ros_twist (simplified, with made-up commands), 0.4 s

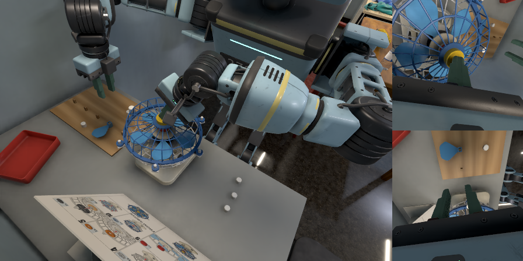R 495 -307 224, 1 0 -100, -100 -10 -1, 30. L 472 -106 230, 0 -52 -86, -1 -86 52, 0. Base. Camera 789 164 644, -59 -31 -75, -55 83 10

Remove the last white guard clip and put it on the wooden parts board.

right_twist: {linear: {x: -0.051, y: 0.153, z: -0.014}, angular: {x: -0.01, y: -0.01, z: -0.22}}
right_gripper: {position: 0.030}
left_twist: {linear: {x: 0.000, y: 0.000, z: 0.000}, angular: {x: 0.00, y: 0.00, z: 0.00}}
left_gripper: {position: 0.000}
cmd_vel: {linear: {x: 0.000, y: 0.000}, angular: {z: 0.000}}
